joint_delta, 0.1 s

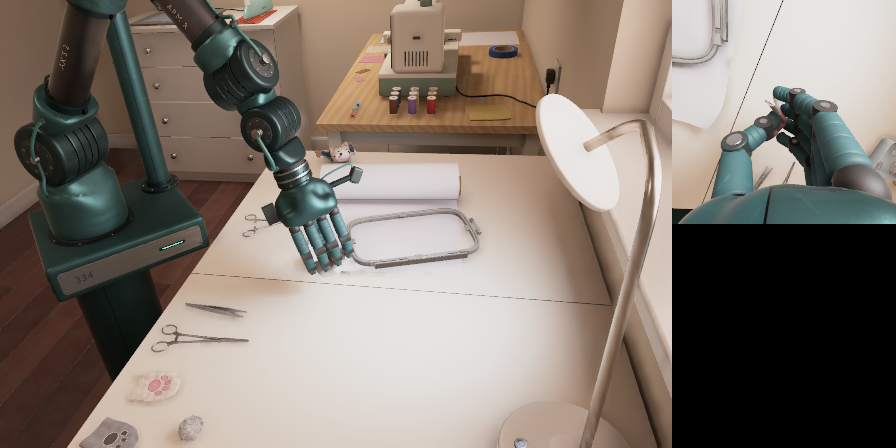R joints -35 30 119 3 11 50, 491 309 98, 30 15 -94, 92 -29 25, 0, tips 0 -12 144, 35 -4 145, 12 3 148, -12 4 147, -35 -4 145. Camera 1150 -55 634, -73 43 -53, 54 84 -7

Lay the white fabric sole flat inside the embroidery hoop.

R441522455508537501500t500509496m500493497r500496498l500500500
